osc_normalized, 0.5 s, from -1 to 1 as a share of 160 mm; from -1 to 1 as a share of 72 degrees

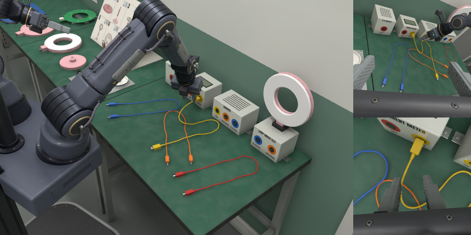R 583 -268 94, 38 9 -92, 22 -98 0, 32. L 372 143 345, 58 -70 -41, -57 -71 40, 110. Base. Camera -419 -875 934, 65 43 -63, 57 -82 2

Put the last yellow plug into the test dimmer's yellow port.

[-0.317, -0.049, -0.007, -0.009, 0.003, 0.459, 0.42, 0.000, -0.003, 0.000, 0.000, 0.000, 0.000, -1.00, 0.000, 0.000, 0.000]
